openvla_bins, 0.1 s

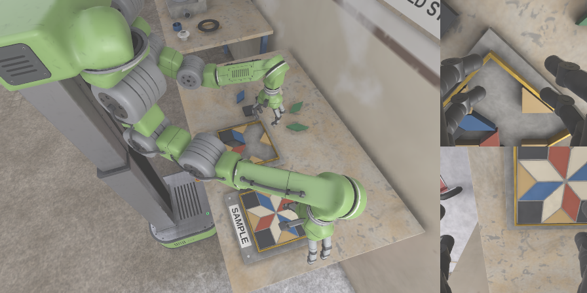R 228 228 643, 6 55 84, -29 -79 54, 126, tips 18 -74 147, 18 74 147, -18 74 147, -18 -74 147. L 203 -128 1014, 6 55 83, 85 41 -33, 58, tips 19 37 147, 18 -37 147, -18 -37 147, -18 37 147. Base. Camera 867, -6 -55 -83

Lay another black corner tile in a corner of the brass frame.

128 128 128 128 128 128 255 128 128 128 128 128 128 128 128 128 128 128 128 129 115 139 127 129 128 119 128 128 128 128 128 128 128 128 128 128 128 128 128 128 128
